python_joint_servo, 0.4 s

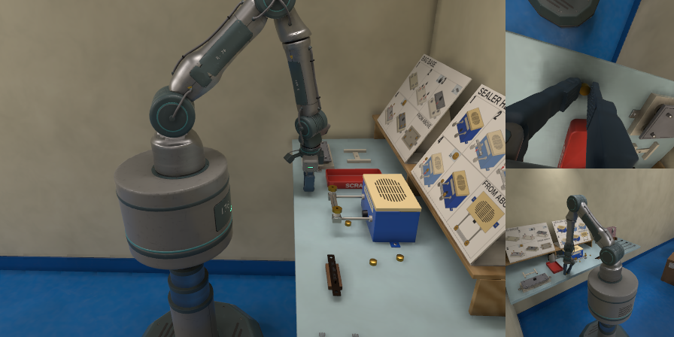R joints -24 41 128 59 15 -44, 393 220 12, -4 23 -97, -16 96 23, 16. Torso joints 205. Base. Camera 527 -956 644, -24 87 -43, 97 25 -5
arm.servo_j([-0.413, 0.708, 2.238, 1.028, 0.268, -0.763])
arm.gripper.move(0.016)
torso.move(0.205)
base.move(0.000, 0.000, 0.000)

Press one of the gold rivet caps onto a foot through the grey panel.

arm.servo_j([-0.420, 0.677, 2.245, 0.958, 0.280, -0.683])
arm.gripper.move(0.009)
